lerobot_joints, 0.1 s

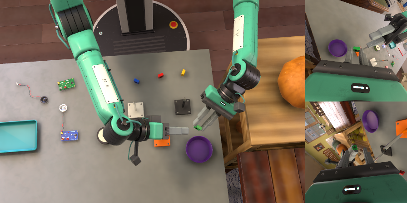R joints 35 -7 -15 58 -118 77 28, 677 86 1013, 1 87 -49, -29 -46 -84, 44. L joints 16 19 -16 89 -121 56 -18, 663 154 995, 51 -65 -56, -54 -75 38, 19. Torso joints 866. Camera 894 -16 2095, -28 3 -96, 12 99 -1
{"right_j1.pos": 35.3, "right_j2.pos": -6.6, "right_j3.pos": -14.8, "right_j4.pos": 57.9, "right_j5.pos": -117.6, "right_j6.pos": 77.1, "right_j7.pos": 28.1, "right_grip.pos": 40, "left_j1.pos": 16.3, "left_j2.pos": 19.0, "left_j3.pos": -15.8, "left_j4.pos": 89.4, "left_j5.pos": -120.9, "left_j6.pos": 56.1, "left_j7.pos": -17.9, "left_grip.pos": 18, "t1.pos": 866.5}

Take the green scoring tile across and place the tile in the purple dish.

{"right_j1.pos": 34.7, "right_j2.pos": -4.6, "right_j3.pos": -12.7, "right_j4.pos": 62.7, "right_j5.pos": -117.4, "right_j6.pos": 81.5, "right_j7.pos": 30.2, "right_grip.pos": 40, "left_j1.pos": 17.9, "left_j2.pos": 16.7, "left_j3.pos": -18.7, "left_j4.pos": 85.0, "left_j5.pos": -134.3, "left_j6.pos": 49.5, "left_j7.pos": -17.2, "left_grip.pos": 0, "t1.pos": 865.7}
